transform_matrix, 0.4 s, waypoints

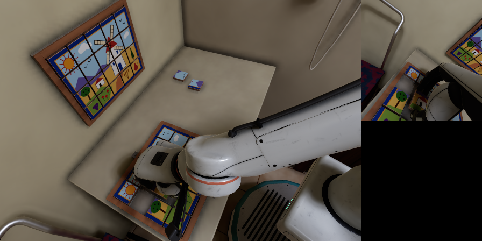R 484 351 895, 0 0 -100, 97 25 0, 50, tips 22 31 176, 34 102 178, 9 102 177, -14 60 79, -31 59 73. Base. Camera 291 413 1437, 46 -39 -79, -72 -69 -8
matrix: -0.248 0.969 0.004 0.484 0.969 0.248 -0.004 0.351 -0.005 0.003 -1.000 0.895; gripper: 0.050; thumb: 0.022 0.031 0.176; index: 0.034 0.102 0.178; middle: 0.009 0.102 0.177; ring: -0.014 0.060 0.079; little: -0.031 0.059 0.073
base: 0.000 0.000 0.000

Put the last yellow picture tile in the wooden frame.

matrix: -0.250 0.968 0.001 0.483 0.968 0.250 0.004 0.354 0.004 0.002 -1.000 0.895; gripper: 0.035; thumb: 0.024 0.048 0.173; index: 0.033 0.094 0.177; middle: 0.009 0.095 0.175; little: -0.030 0.059 0.073
base: 0.001 0.001 0.000
